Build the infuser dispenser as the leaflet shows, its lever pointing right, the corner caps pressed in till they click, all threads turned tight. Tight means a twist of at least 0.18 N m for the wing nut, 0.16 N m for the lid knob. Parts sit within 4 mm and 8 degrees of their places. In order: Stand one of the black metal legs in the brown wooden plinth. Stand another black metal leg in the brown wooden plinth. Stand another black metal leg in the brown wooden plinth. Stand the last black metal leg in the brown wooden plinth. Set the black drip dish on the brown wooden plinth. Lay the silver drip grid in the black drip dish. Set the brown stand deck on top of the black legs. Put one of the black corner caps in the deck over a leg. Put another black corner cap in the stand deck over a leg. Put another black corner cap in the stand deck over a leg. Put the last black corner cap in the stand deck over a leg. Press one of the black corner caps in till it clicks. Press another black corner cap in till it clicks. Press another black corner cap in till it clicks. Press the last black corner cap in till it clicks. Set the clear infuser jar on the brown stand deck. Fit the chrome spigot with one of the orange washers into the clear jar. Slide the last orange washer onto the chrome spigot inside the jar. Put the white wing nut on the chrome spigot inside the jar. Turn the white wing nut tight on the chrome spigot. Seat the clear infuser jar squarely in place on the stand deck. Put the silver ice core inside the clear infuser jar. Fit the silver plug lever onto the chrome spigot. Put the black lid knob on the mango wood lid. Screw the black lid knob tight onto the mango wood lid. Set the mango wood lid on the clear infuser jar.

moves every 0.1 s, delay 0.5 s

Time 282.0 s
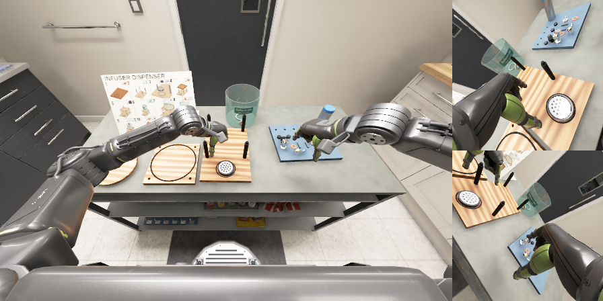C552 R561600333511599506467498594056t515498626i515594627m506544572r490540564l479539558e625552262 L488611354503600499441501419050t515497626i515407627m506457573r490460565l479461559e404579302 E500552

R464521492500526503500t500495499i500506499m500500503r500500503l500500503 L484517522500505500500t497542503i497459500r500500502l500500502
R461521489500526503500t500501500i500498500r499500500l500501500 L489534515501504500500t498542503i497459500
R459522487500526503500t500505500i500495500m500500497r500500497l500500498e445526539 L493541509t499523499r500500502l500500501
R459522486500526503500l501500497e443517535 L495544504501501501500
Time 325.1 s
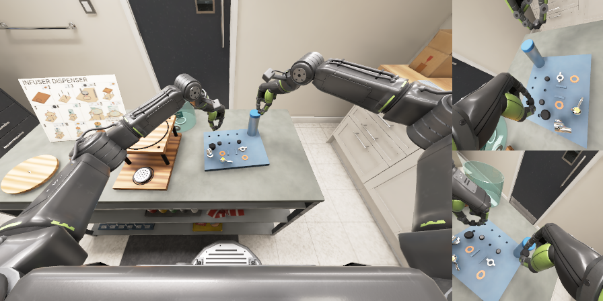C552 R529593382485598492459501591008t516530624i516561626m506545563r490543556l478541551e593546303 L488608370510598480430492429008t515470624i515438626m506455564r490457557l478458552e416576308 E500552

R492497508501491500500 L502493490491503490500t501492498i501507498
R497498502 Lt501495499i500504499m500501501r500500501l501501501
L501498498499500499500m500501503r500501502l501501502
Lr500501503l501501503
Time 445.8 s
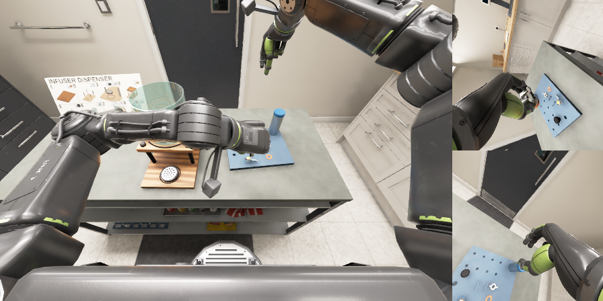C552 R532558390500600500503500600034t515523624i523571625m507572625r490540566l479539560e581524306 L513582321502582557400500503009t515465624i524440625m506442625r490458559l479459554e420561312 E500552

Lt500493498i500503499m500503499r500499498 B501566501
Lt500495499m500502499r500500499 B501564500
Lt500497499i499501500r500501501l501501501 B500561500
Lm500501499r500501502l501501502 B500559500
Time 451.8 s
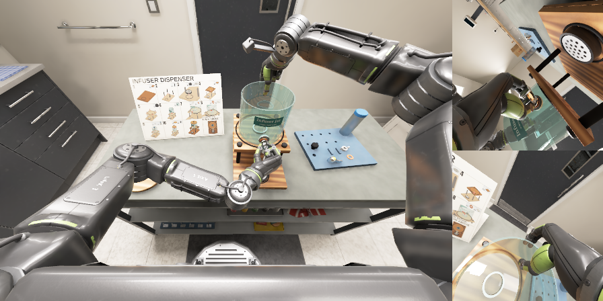C552 R534578389500600500505500600034t515523624i523571625m507572625r490540566l479539560e584533306 L531603340503498600401487503007t515464624i524439625m506443624r490457556l478459551e434584309 E500552

R498499498 Li500503499m500501500r500501503l501501502
Lt500498499i500502499m500499500l501501503
Lt500496499i499503499m499500500r500501503
Lt501493498i499504499m500502499r500500501
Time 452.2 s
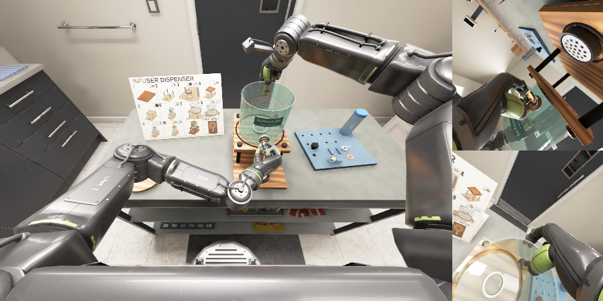C552 R534578389500600500505500600034t515523624i523571625m507572625r490540566l479539560e584533306 L531603340503498600401487502008t515464624i524439626m506443624r490457556l478459551e434584309 E500552

Lt501489497i499507498m500504498r500500499l500500499
Lt502486496i498508498m500506498r500499498l500499498
L499499501t501487496m500505498r500499497
R499498498 L499499503t501490497i498507498m500504499l500499498
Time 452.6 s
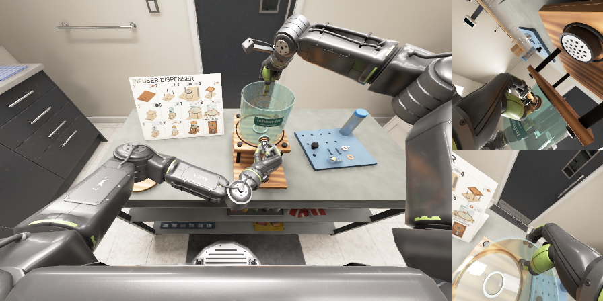C552 R534578389500600500505500600034t515523624i523571625m507572625r490540566l479539560e584533306 L531603340503498600401487502009t515465624i524439625m506443624r490458559l479460554e434584309 E500552

R499499497 L499499505t501493498i499505498m500502499r500499498
R499499497 L499499506t501496499i500504499m500501500e500494503
R499499497e499496500 L498499507t501497499i500503499r500500501l501500500e500494503
R498499497i500498500m499498500 L498499508t501498499m500499500r500501502l501501501
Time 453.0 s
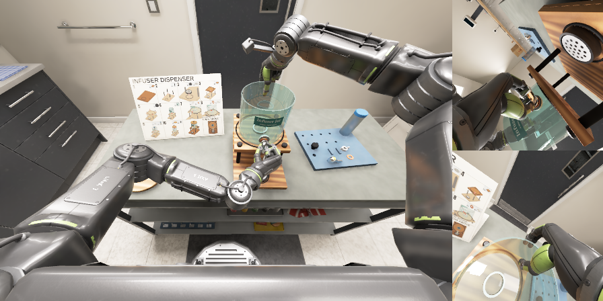C552 R534578389500600500505500600034t515523624i523571625m507572625r490540566l479539560e584533306 L532603340503498600401487502007t515463624i524439626m506444624r490458557l478459552e434584309 E500552

R498499496m499496500 L498499509t501498500i499502500r500501503l501501503
R498500495i500495499 L498499511m500498501r500501503
Ri500493499m500492499 L497499512501499501500t501493498i499504499m500499501
R498502494i500490499m500490498 L497499512t501491497i499505498m500500501r500500499l500500499
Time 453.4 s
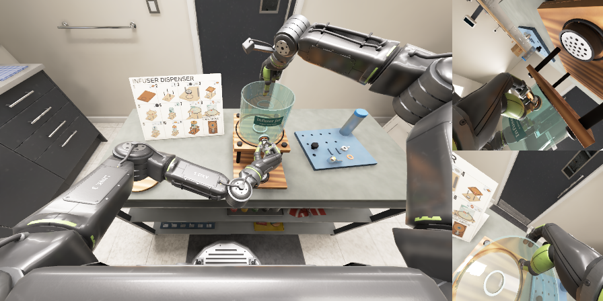C552 R534577389500600500505500600037t515523624i524575626m507575626r490540566l479539560e584532306 L532603342503498600401487503008t515465624i524440625m506444624r490457557l478458552e434583310 E500552

R498502493i499489499m499488498 L497499513t501493498i499504498m500499501
Ri499487498m499487497 L497499513t502494499
Ri499487498m499486497 L496499513t502491497i499506498m500500501r500499499l500499499
R498504494498500499500i499485497m499485496 L496499512t503485495i499508497m500502500r500499498l500499499
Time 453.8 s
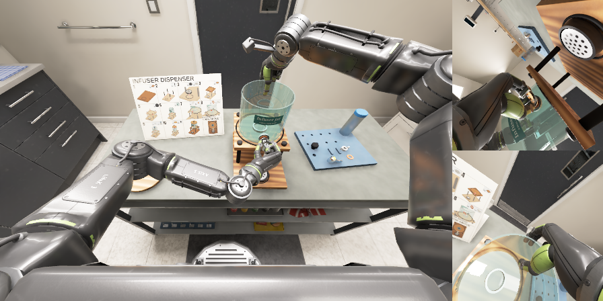C552 R534577389500600501505499600041t515522624i524578626m507578627r490540566l479539560e584531306 L532603344504498600401486503008t515465624i524440626m506445623r490458560l479459554e434582310 E500552

Ri498485497m499484496 Lt502484495i499508498m500504499
Ri498484497m499483496 Lt502482494i499509498m500505499l500500499
Ri498484497m499483496 Lt503481493i498510497
Ri498483497m500482495 Li498509497
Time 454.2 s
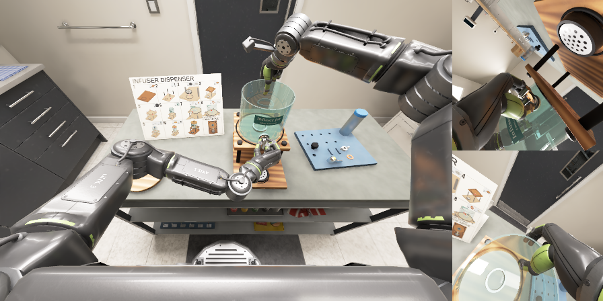C552 R534576388500600502506498600040t515522624i525577626m506578626r490540566l479539560e585531306 L532603346504498600401486504008t515465624i524440625m505445623r490458558l478459553e434582310 E500552

R499507495 L496499509t502485496i499507498m500503500r500499499
R499507497i499483497m500482495 L496499505t502487496i499506498m500502500
R498507499i499484497 L496499502t502488496
R498505500 L496499500t501491497i499504498m501501501
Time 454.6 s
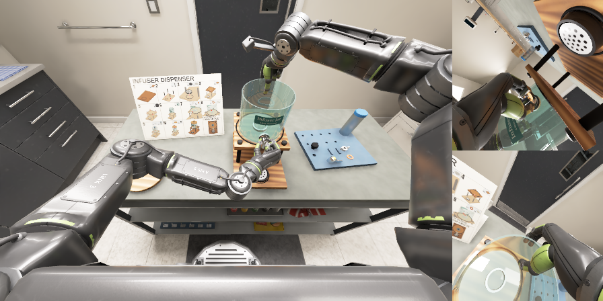C552 R534576389500600502506498600038t515522624i524575625m506575626r490540566l479539560e585531306 L533603346505498600401486504007t514465624i524440625m506445623r490457557l478459552e434582310 E500552

R498503501 L496498499t501493498i499504499m501500501
R499501502i499493498m499492497 L497498497t501492498
R499500502i499497499m499496498 L498499496t501490497i499506498m500502500
Ri499501500m499500500 Lt501491497i499506498
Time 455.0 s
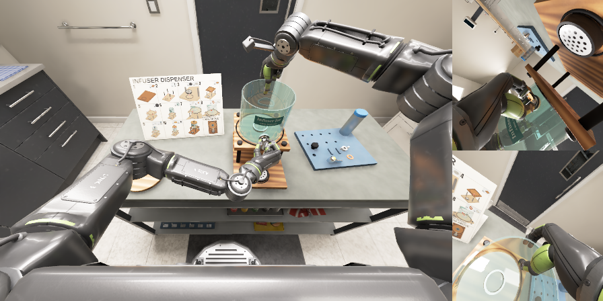C552 R534577389500600501506499600031t515522624i524568625m507568624r490540566l479539560e584531306 L532603344504498600401486504008t515465624i524440626m505445623r490456556l478459551e434582310 E500552

Ri500503501m500502501 Lt500494498i499505498m500501500
Ri500505501m500504501 L498499498t500497499i499502499m500500501r500501501
Ri501506501m500505501 Lr500501502l501500502
Ri501507501m500506501 Lr500502503l501501502
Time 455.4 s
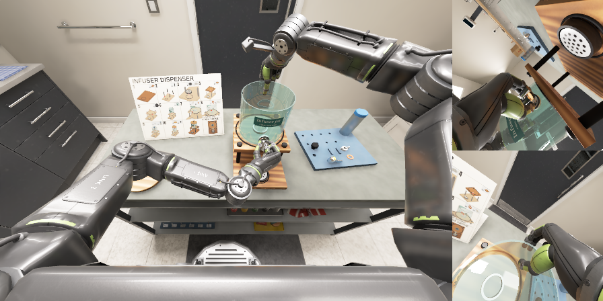C552 R534578391500600500506500600023t515523624i523561623m506561622r490540566l479539560e582532307 L532603342503497600401486503008t515464624i524439626m506444624r490456556l478459551e433583309 E500552

Rm501506502 Lt500497500m500501500r500501502
Lt500499500i500501500r500500499l500500499
Lt500501500i500499500m500499500
Ri500501500m500501500 Lt500503500i500497500m500496500
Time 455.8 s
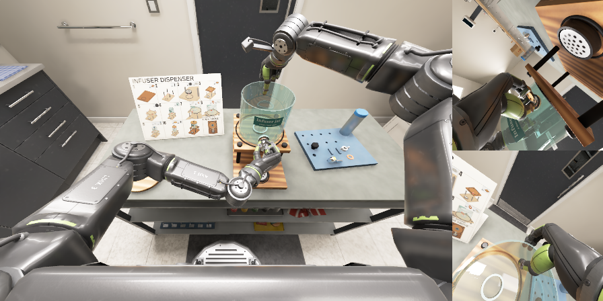C552 R534578391500600500506500600028t515523624i523566625m506565624r490540566l479539560e582532307 L531603342503497600401486502008t515465624i524439625m506444624r490457557l478459552e433583309 E500552

Lt500505500i500494500m500494500r500499499
Lt500515500i500485500m500480500r500501502l500501502
Li500489500m500482501r500503504l501502503
Li500493500r500502506l501501505
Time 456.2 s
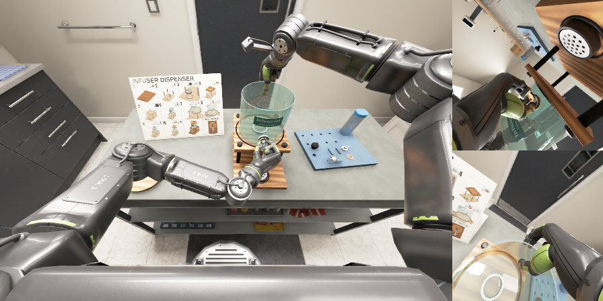C552 R534578391500600500506500600033t515522624i524570625m507571625r490540566l479539560e582532307 L531603342503497600401486502010t515466625i524439625m506444624r490458557l478459552e434583309 E500552

Lm500497501
Lr500500504l500501503
L499498498m500501500l500500502
R499497499 L499498492r500500502l500500502
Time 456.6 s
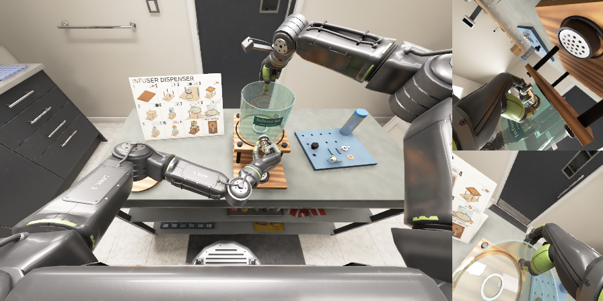C552 R534578391500600500506500600034t515522624i524571625m506571625r490540566l479539560e582532307 L531603342503497600401486502036t515478625i524426625m506428625r490459559l478460554e434583309 E500552

R499494499 L499497484r500500502e503501500
R498491498 L499496475e505503499
R499490498 L498494471499500499500e505505498
R499490498 L496493470496500499500e503504498
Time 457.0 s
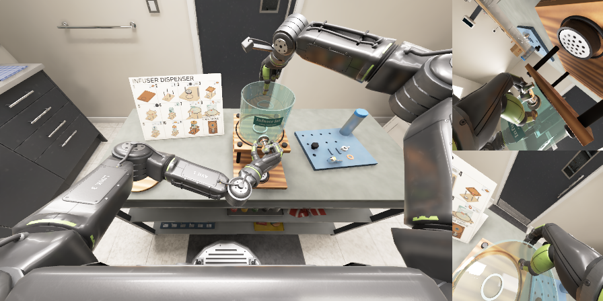C552 R534578391500600500506500600034t515522624i524571625m506571625r490540566l479539560e582532307 L531603342503497600401486502042t515482624i524425625m506424626r491460564l479461558e434583309 E500552

R499490499 L493490473492499499500
R498489499 L490485482486499499500
R498490499 L486483491480499498500
R499490499 L483480496476498497500
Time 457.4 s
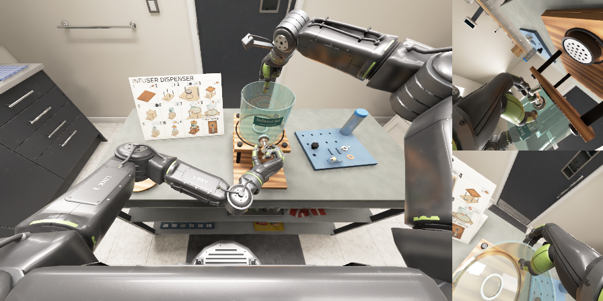C552 R534575391500600500506500600034t515522624i524571625m506571625r490540566l479539560e582531307 L531602333503498600401486503042t515482624i524425625m506425625r491460566l479461559e435585309 E500552

R499490499 L481478496473498497500
R499489498 L481477497472498497500
R499490498 L481479497472499497500
R499490498 L481479497472499497500
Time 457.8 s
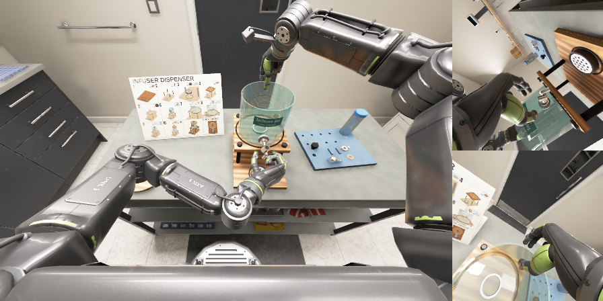C552 R534571391500600500506500600034t515522624i524571625m506571625r490540566l479539560e581530307 L527598325502518598401489504042t515482624i524425625m506425625r491460566l479461559e433584309 E500552

R499490499 L482480497472499498500
R499491499 L485483498476499498500
R500494499 L488487498482499498500
R500496498 L493493498490499499500
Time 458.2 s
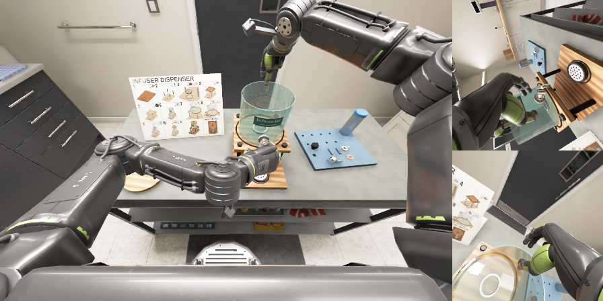C552 R534567391500600500506500600034t515522624i524571625m506571625r490540566l479539560e581528306 L519589324502559580400496506042t515482624i524425625m506425625r491460566l479461559e425577311 E500552

hold
hold
hold
hold
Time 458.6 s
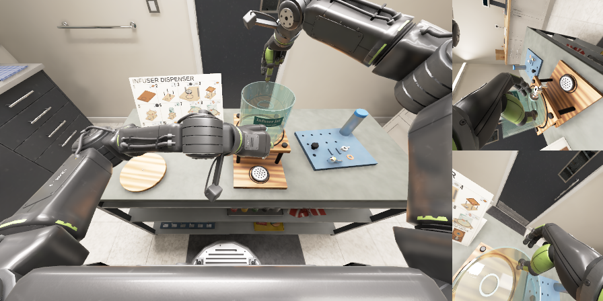C552 R534564391500600500506500600034t515522624i524571625m506571625r490540566l479539560e580527306 L513584322503580560400500505042t515482624i524425625m506425625r491460566l479461559e419571311 E500552

hold
R499499499t500496501i499505501m500496498
Rt500486502i497516502m499483487
Rt500474501i494526501m499474469
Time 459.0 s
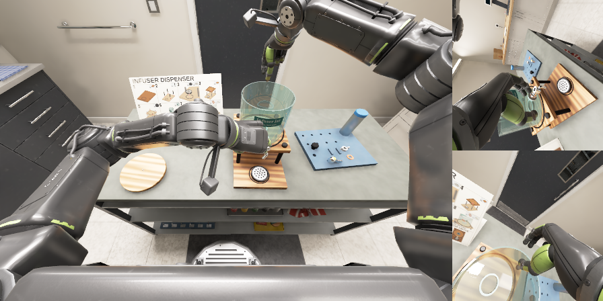C552 R534564391500600500506500600034t515522624i524571625m506571625r490540566l479539560e580527306 L513583322503582557400501505042t515482624i524425625m506425625r491460566l479461559e419571311 E500552

Rt500471498i493526498m500477460
Rt500479497i494518496m501490468
Rm501498480
hold
Ri500503499m500500495
hold
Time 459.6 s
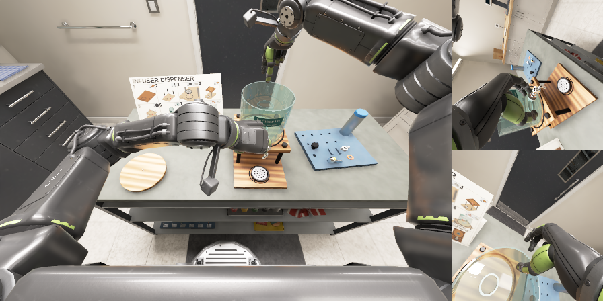C552 R534564391500600500506500600052t515503626i519593627m505549603r490540566l479539560e580527306 L513583322503582557400501505042t515482624i524425625m506425625r491460566l479461559e419571311 E500552

Lt500503501i499495501m500504498
Lt500512502i497485502m499517488
Lt500523500i495477500m499530468
Lt500525498i494476497m500525458
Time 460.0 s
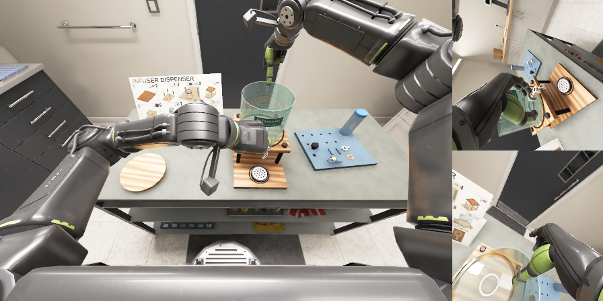C552 R534564391500600500506500600070t515488623i515603625m506543576r490540566l479539560e580527306 L513583322503582557400501505042t515482624i524425625m506425625r491460566l479461559e419571311 E500552

Lt500519497i494484497m501514467
Lm501503484
Lt501503499m501502493
Lm500500495
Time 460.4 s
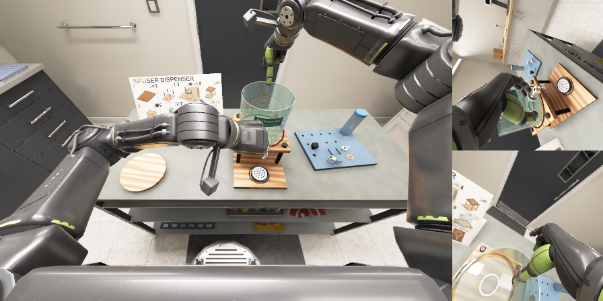C552 R534564391500600500506500600071t515488623i515606624m506543574r490540566l479539560e580527306 L513583322503582557400501505049t514489626i522415627m505437618r491460566l479461559e419571311 E500552

R499499497500499500500t500505501i500495501 L499499499t501495501i500505501
R498499489501494499500t500511501i500489501 L493498499498496499500t500484501i500512501m500499498
R497499480502487498500t500514501i500488501 L487497499496492499500t500484501i500512500
R496498470504480498500t500512497i500490499e528501486 L480496499494489498500t500487500
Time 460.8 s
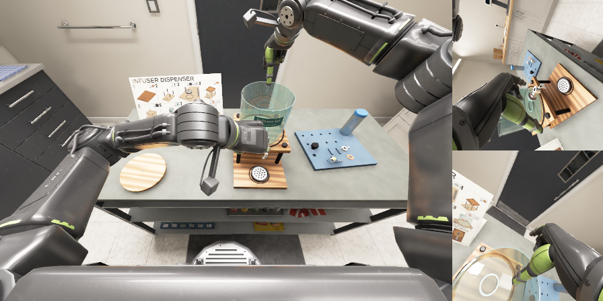C552 R534564391500600500506500600071t515488623i515606624m506543574r490540566l479539560e580527306 L513583322503582557400501505070t515512623i515396624m506457578r491460566l479461559e419571311 E500552

R495498462504474497500t500511492i500489490e532501482 L476495500493486497500t500488500i500509499
R494498458504472497500t501513483i500487483 L473496500492484497500t500487500i500513500
R493499458504472497500i501489484 L472496500492484498500t500494500i500513500e482496494
R493500459504472497500t501509491i501493493 L471495501492485498500t500489499i500511500m500500499r500500499
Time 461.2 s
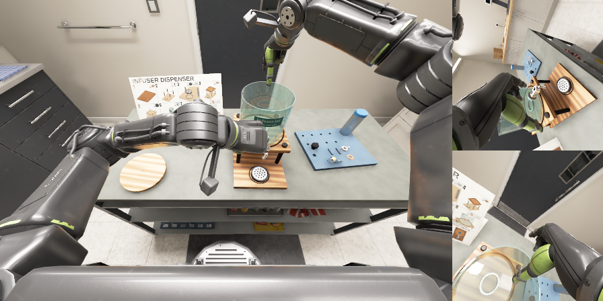C552 R534564388501600501500499600059t515496624i515596626m506543574r490540566l479539560e584527304 L511583322502583556400502501055t515502625i515406627m506457574r491460566l479461559e417571310 E500552

R494500459503471497500t499504499i500497500m500500499r500500499l500500499 L470495501492485497500t500498500i500503500m499500500r499500500
R494500459503471496500t500502498i500498499m500501500r499500500l501500500 L468496500492485497500t500498500i500501500m500500501
R494499460504472496500t500501499i501496497m500500499r500500499l501500500 L467496500493486498500t500490499i501512498m500500499r500500499
R494499459504472497500t501507498i502490495m500500498r500501498l500500498 L466496500494488498500t502476494i503526493m500500497r500500497l500500497
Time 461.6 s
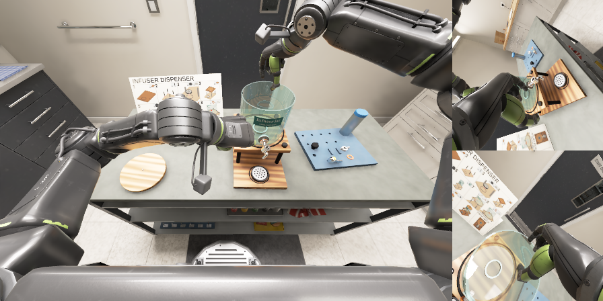C552 R531564373504600508463494593034t516513613i515580613m506543574r490540566l479539560e598528296 L500582323495589546402504480033t515486624i515419625m506457574r491460566l479461559e410570308 E500552

R494500459503472497500t500502500i500499500m500500501r501500500l500500501e514507487 L466497500495490498500t500502500i500497500m500499500r500499500l500500501
R494501459503472497500i499503501m500500501r500500501l500500501e512506488 L466497500496492499500m500500502r500500501
R494503460504472497500t500498500e510507490 L466498500497494500500t499515503m500500502l500500502
R495512460503472497500 L466498499498496500500
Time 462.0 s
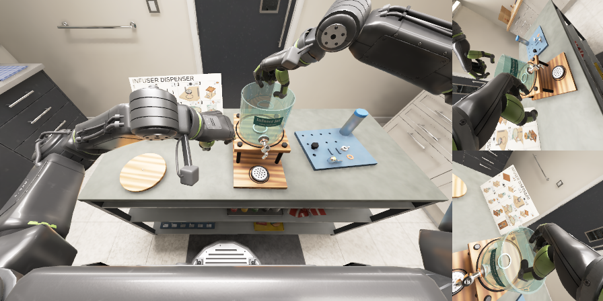C552 R529564356505599516428492569026t516518607i516575609m506544574r490540566l479539559e607533290 L487581323490594533409505458026t515482624i515425625m506457574r490460566l479461559e400569303 E500552

R495523462503473496500 L466498499498496499500
R496536470503479497500 L467498500498496499500l501500500
R497545479502485498500 L467498500498496500500
R499551485500489499500e505521496 L467498500498496500500
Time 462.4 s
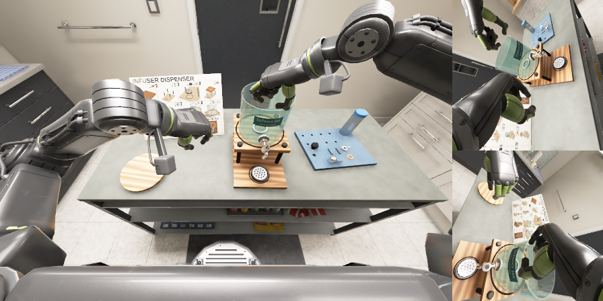C552 R526565338500597525404493529023t516521607i517573607m506544574r490540566l479539560e613536284 L471580323488596524416503445024t515480624i516426625m506456574r490460566l478461560e388568295 E500552

R499552489500492499500e504518497 L467499500498496499500
R499552490501494500500 L466498499498497499500
R498552490501494500500 L466498499498497500500
R499553491501494499500 L466498500498496500500
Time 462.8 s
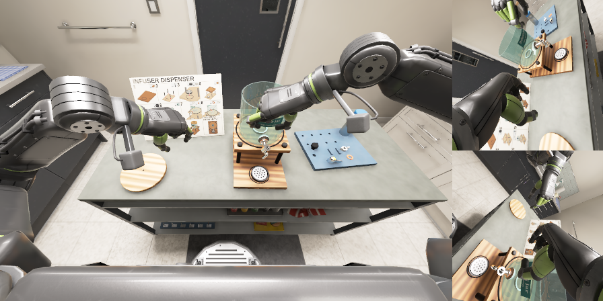C552 R524576326496596529400497499024t516520607i516574607m506544574r490540566l479539560e616544282 L458580324488597522419503441027t515482624i516425625m506456574r490460566l479461560e377567282 E500552

R499553491501494499500 L467498500498496499500
R499553491501494499500e496519503 L467498500498496499500
R499550491501494499500 L468499499498496500500
R500542492501495500500 L473499499498497500500
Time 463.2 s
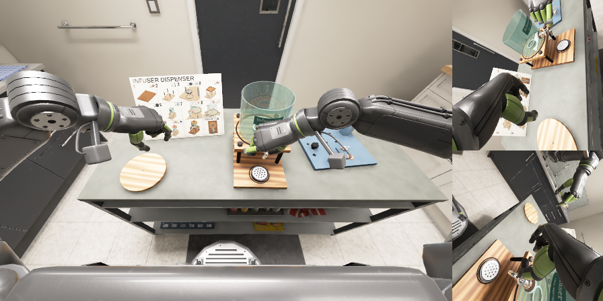C552 R524599321494596529401498487024t516520607i516574607m506544574r490540566l479539560e617552280 L443579324488598518423502437027t515482625i516425625m506456574r490460566l479461560e368562267 E500552

R500531494501496500500 L480498499499498500500
R500516496 L490498499
R501505498 L497499499500499500500
hold
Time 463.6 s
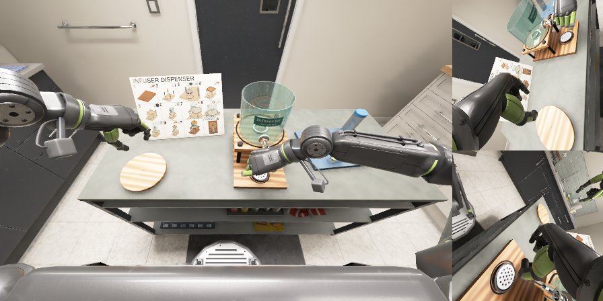C552 R523622318493595529403499478024t516520607i516574607m506544574r490540566l479539560e616561282 L429579324488598515426501432027t515482625i516424625m506456574r490460566l479461560e363555253 E500552

hold
L501499499
hold
L502499499
